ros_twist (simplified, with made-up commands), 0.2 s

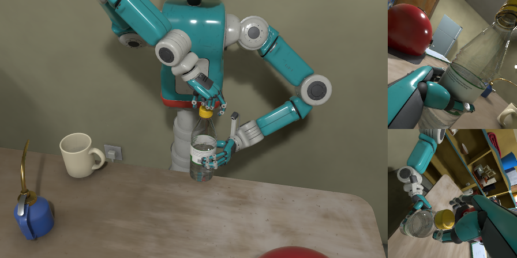R 260 45 234, -1 -1 -100, 28 96 -1, 49, tips 10 1 82, 16 61 83, 4 61 83, -7 26 42, -14 26 38. L 265 41 101, 17 -99 0, -98 -17 -8, 54, tips 12 2 83, 14 -62 84, 2 -61 83, -8 -61 81, -18 -60 72. Camera 946 29 739, -77 -2 -64, -4 100 3

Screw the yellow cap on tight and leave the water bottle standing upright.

right_twist: {linear: {x: 0.002, y: -0.007, z: 0.061}, angular: {x: -0.01, y: -0.02, z: 0.04}}
right_gripper: {position: 0.050}
right_thumb: {thumb_x: 0.000, thumb_y: 0.000, thumb_z: 0.000}
right_index: {index_x: 0.000, index_y: 0.000, index_z: 0.000}
right_middle: {middle_x: 0.000, middle_y: 0.000, middle_z: 0.000}
right_ring: {ring_x: 0.000, ring_y: 0.000, ring_z: 0.000}
right_little: {little_x: 0.000, little_y: 0.000, little_z: 0.006}
left_twist: {linear: {x: 0.000, y: 0.000, z: 0.000}, angular: {x: 0.00, y: 0.00, z: 0.00}}
left_gripper: {position: 0.039}
left_thumb: {thumb_x: 0.000, thumb_y: 0.000, thumb_z: 0.000}
left_index: {index_x: 0.000, index_y: 0.000, index_z: 0.000}
left_middle: {middle_x: 0.000, middle_y: 0.000, middle_z: 0.000}
left_ring: {ring_x: 0.000, ring_y: 0.000, ring_z: 0.000}
left_little: {little_x: 0.000, little_y: 0.000, little_z: 0.000}
